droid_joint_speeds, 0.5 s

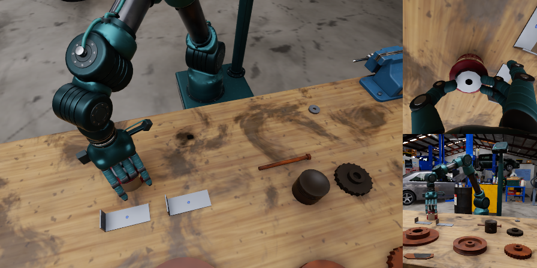R joints 38 24 97 2 61 -60, 438 -336 986, -4 2 -100, 94 35 -4, 42, tips 0 -34 130, 35 77 145, 12 27 131, -12 27 131, -35 78 145. Camera 775 -200 1544, -57 14 -81, 24 97 0

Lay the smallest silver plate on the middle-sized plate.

[-0.11, -0.19, 0.07, 0.00, 0.12, 0.11, 0.53, 0.000, -0.011, 0.011, 0.000, 0.046, -0.029, 0.000, 0.019, 0.012, 0.000, 0.021, 0.012, 0.000, 0.039, -0.024]
